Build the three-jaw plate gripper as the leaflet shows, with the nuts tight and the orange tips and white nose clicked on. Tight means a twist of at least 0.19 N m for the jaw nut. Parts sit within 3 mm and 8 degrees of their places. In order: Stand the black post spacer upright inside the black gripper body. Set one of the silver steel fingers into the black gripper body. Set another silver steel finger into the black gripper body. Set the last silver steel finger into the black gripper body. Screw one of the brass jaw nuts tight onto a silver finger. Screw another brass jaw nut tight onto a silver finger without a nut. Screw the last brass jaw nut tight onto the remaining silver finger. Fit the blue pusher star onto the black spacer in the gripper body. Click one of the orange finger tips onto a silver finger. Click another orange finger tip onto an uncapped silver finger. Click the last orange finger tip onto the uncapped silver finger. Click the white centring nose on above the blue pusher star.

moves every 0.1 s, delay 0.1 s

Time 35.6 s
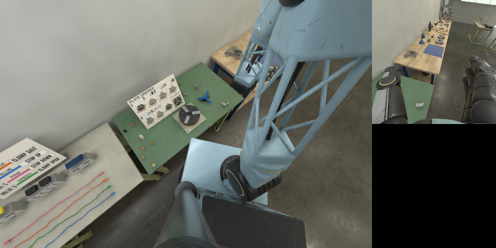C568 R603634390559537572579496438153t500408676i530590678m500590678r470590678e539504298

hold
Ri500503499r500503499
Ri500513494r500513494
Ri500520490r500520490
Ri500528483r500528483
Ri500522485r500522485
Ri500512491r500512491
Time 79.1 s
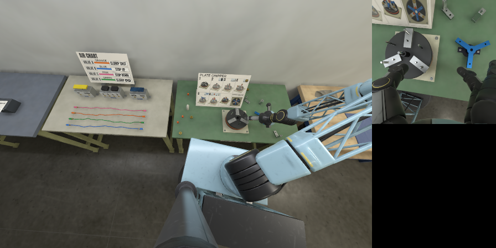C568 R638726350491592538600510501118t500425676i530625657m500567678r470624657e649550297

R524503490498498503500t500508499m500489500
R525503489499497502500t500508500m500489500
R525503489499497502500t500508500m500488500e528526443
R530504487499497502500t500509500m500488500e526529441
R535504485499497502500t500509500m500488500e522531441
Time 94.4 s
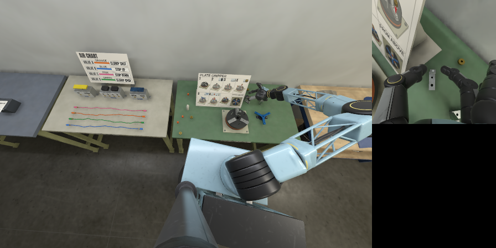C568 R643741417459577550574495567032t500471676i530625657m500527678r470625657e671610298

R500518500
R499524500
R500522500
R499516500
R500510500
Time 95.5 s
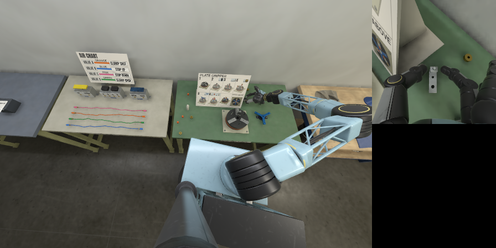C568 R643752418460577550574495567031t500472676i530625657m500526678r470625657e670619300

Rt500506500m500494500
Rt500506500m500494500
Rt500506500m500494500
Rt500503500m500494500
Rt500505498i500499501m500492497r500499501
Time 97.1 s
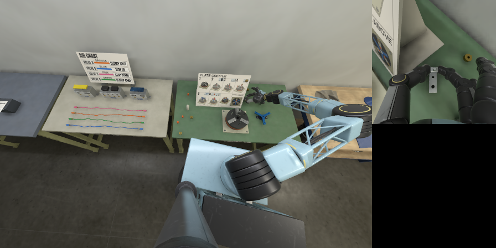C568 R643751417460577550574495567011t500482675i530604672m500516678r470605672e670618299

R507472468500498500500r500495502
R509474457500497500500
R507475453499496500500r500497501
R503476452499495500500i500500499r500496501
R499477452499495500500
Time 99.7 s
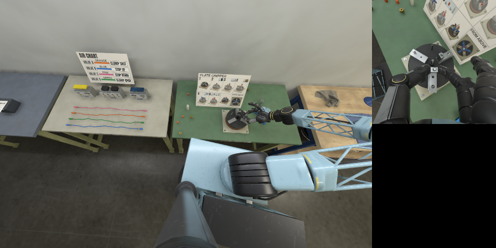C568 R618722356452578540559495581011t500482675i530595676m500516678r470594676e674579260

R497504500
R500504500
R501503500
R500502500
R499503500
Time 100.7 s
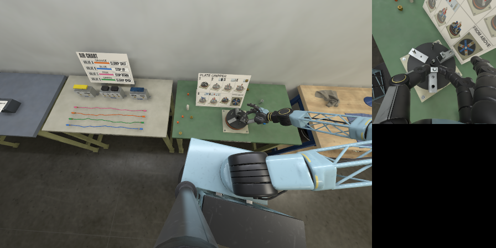C568 R617726356453579540559495580011t500482675i530595676m500516678r470594676e675581261

R500506500
R499505499
R500505499
R500506500
R500506500
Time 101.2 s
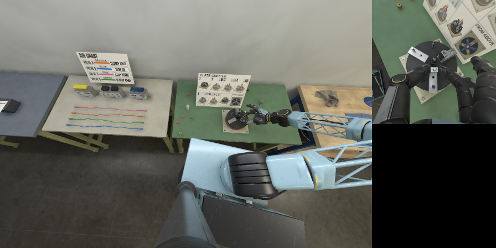C568 R617729356453579540559495580011t500482675i530595676m500516678r470594676e675584262

R500506499
R500504499
hold
R500499500
hold
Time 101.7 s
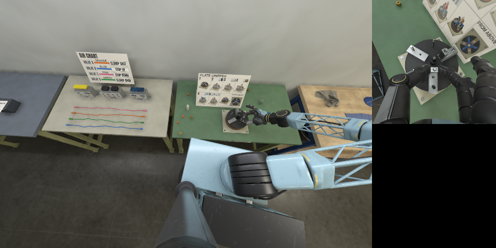C568 R617731356453579540559494580011t500482675i530595676m500516678r470594676e676586263

hold
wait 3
Rt500513495m500478491
Rt500502499m500496499
Rt500499500m500501500
R499500500
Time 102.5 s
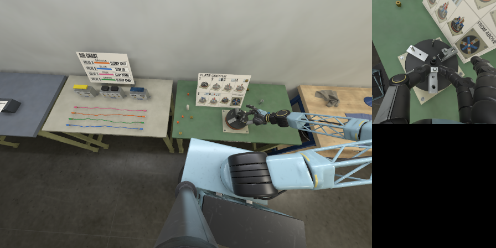C568 R617731356453579540559495580015t500480676i530595676m500518679r470594676e676586263

Rt500499500
Rm500500499
Rt500496500m500503500
Rt500493500i500513493m500506500r500514493
Rt500494500i500517491m500506500r500520489
Rt500497500i500517490m500503500r500520488
Ri500515490r500515489
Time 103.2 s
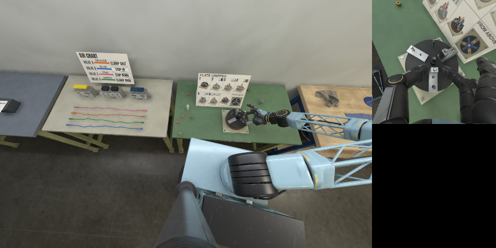C568 R617731356453579540559495580027t500474676i530608669m500524678r470609669e676586263

Ri500513490r500511491
Ri500510492r500508493
Ri500506495r500505496
hold
Ri500502499
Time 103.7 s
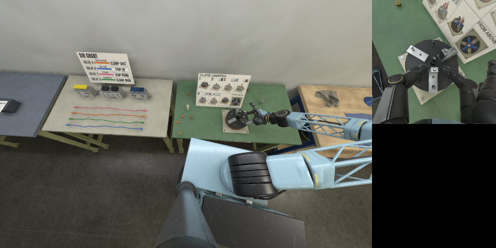C568 R617731356453579540559495580028t500474676i530624658m500525678r470624657e676586263

hold
R500496500
R500486500
R503475502499503499500
R511469509498510498500
R520473518497517497500
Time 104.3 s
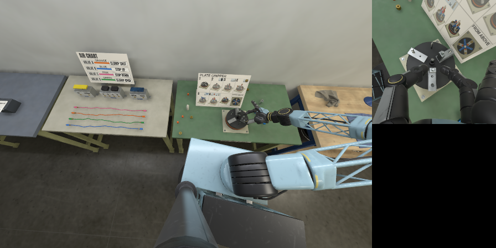C568 R618724357455580541562495578028t500474676i530625657m500525678r470624657e674580262

R528488525496524496500
R533502529494528496500t500497500m500502500
R535510531493529496500
R535511531493529495500t500498500
R532510529493528496500
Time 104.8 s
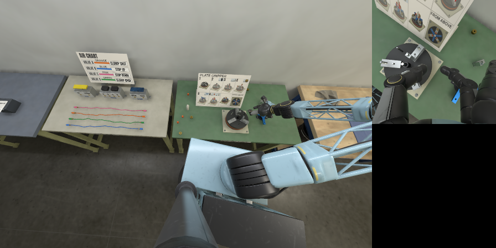C568 R634722370480586547590496544031t500472676i530625657m500526678r470624657e665565277

R531509528494526496500
R529509526494524497500
R526509524493523498500
R524509522493521498500
R522507521494519498500
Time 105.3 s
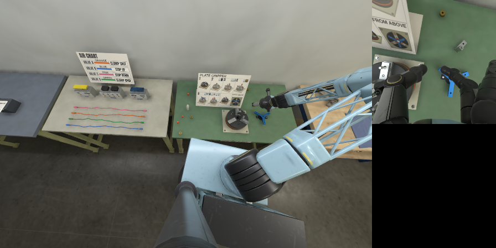C568 R650726384503591541600496502032t500471676i530625657m500526678r470624657e651559304

R521507519495518499500
R521507518495517499500
R520507518495517500500
R520507519495517500500
R520507518495516500500
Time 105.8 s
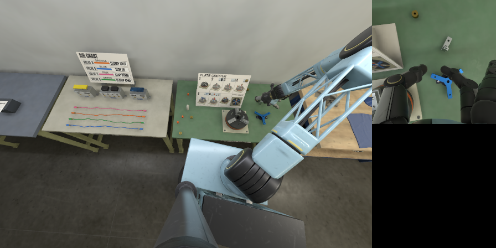C568 R662730393513594531596496471032t500471676i530625657m500526678r470624657e634559327

R520507518495516500500e452517547
R523509521495518501500e453525546
R525512522494520501500e454534545
R522515519495517501500e463538538
R516517514496513500500e474535528
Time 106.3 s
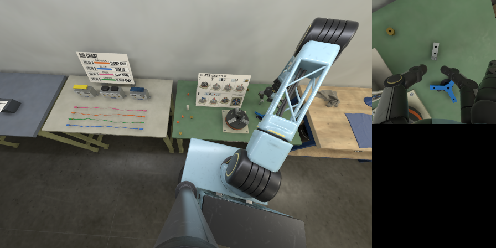C568 R674734403518597517582495442032t500471676i530625657m500526678r470624657e612570350

R509516506498507500500e487526516
R503513502e496515507
Re500506502
R499503500500500499500
hold
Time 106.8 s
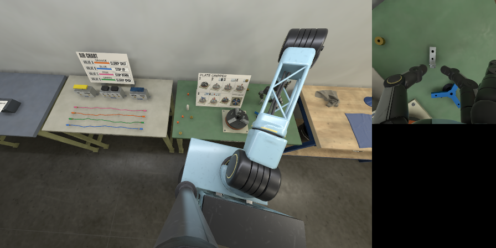C568 R677740406519597513576494436032t500471676i530625657m500526678r470624657e606581358

hold
hold
R500508500
R500517500
R500523500
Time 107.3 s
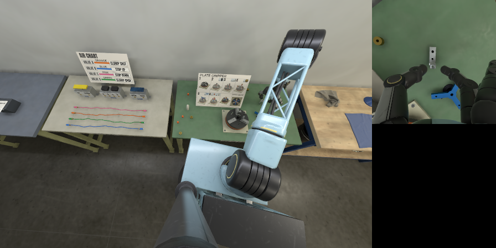C568 R677743406519597513576494435032t500471676i530625657m500526678r470624657e606582359

R500522500501500500500
R500516499
R500510499
R500505500
hold
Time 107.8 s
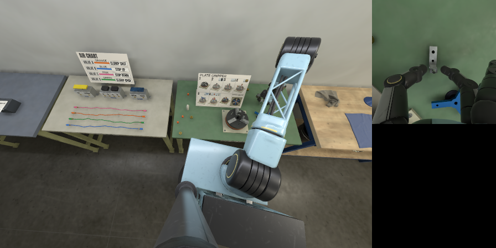C568 R677751406519597514576494435032t500471676i530625657m500526678r470624657e609589359

hold
Rt500502500m500498500
Rt500505500m500494500
hold
Rt500505500m500494500
Rt500505500m500494500
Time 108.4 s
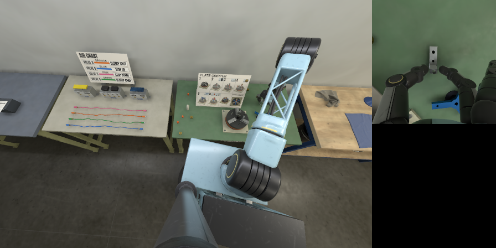C568 R677751406519597514576494435023t500475676i530625657m500521678r470624657e609589359

Rt500505500m500494500
Rt500505500m500494500
Rt500501500m500498499
Rt500508497i500498501m500486494r500497502
Rt500516493i500495505m500474487r500493506
Rt500522490i500493506m500466482r500493506
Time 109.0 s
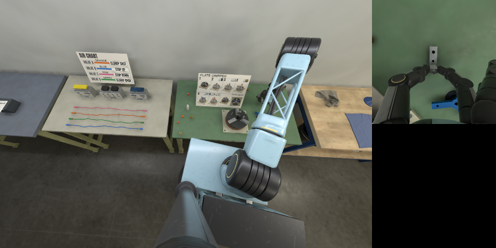C568 R677751406519597514576494435013t500479676i530623658m500516678r470622659e609589359

Rt500522490i500492506r500492506
Rt500522490i500492506r500492506
Ri500492506r500492506
Ri500492505r500492505
R499497500i500492505r500492505
